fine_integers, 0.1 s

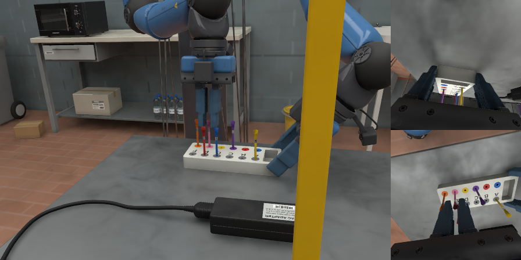R 493 -34 82, 14 -5 -99, 32 95 0, 13. L 553 88 22, -21 -60 -77, 94 -33 0, 70. Camera 1131 -83 312, -93 3 -36, 5 100 -5
49257,-3437,8221,4905,29540,-397,1346,55284,8848,2182,21458,15256,-7712,6959

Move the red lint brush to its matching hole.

49332,-3507,10486,4889,29481,-489,1346,55280,8846,2148,21449,15242,-7702,5600
